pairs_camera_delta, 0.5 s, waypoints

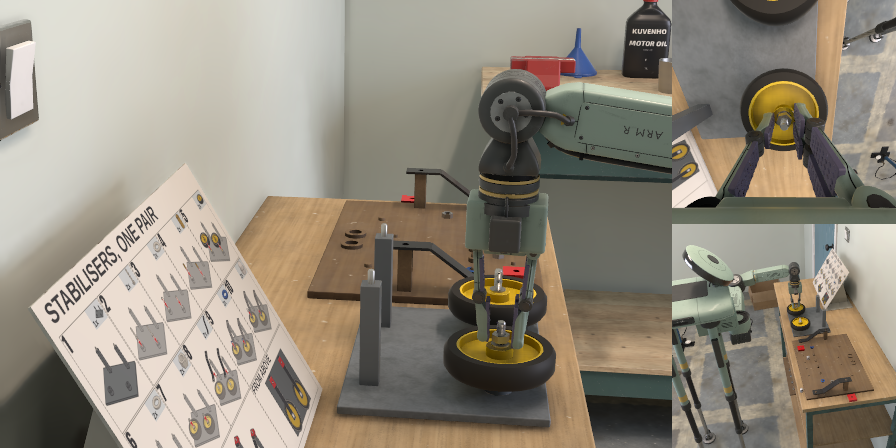R 183 112 1178, -1 95 30, 98 6 -19, 25. Base. Camera 551, 0 -95 -30

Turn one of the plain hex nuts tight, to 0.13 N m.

position x=+0 y=+0 z=+0 rotation rx=+0.3 ry=-58.8 rz=-18.4 | base forward=+0 left=+0 turn_left=+0.0
